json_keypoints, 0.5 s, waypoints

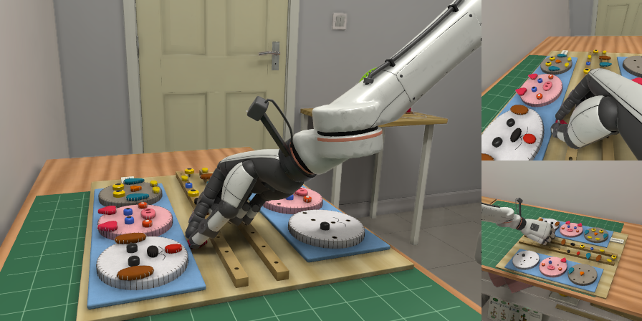R 787 -103 34, 63 0 -78, -1 -100 0, 0, tips 21 51 176, 23 81 178, 9 61 101, -14 57 90, -30 56 81. Base. Camera 909 497 321, -30 -92 -26, -95 31 1
{"arm": {"points": [711.2, -102.8, 127.3, 787.1, -93.3, 34.3, 786.9, -113.3, 34.2], "thumb": [21.4, 51.1, 176.3], "index": [22.7, 80.6, 178.1], "middle": [9.1, 61.2, 101.2], "ring": [-13.7, 57.1, 89.8], "little": [-29.9, 55.8, 80.9]}, "base": [0.0, 0.0, 0.000]}

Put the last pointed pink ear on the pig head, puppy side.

{"arm": {"points": [711.0, -102.1, 147.9, 786.8, -93.3, 54.8, 786.5, -113.3, 54.7], "thumb": [21.3, 54.7, 175.4], "index": [23.3, 78.2, 177.5], "middle": [9.2, 62.1, 97.3], "ring": [-14.7, 58.1, 86.4], "little": [-30.0, 56.3, 79.0]}}
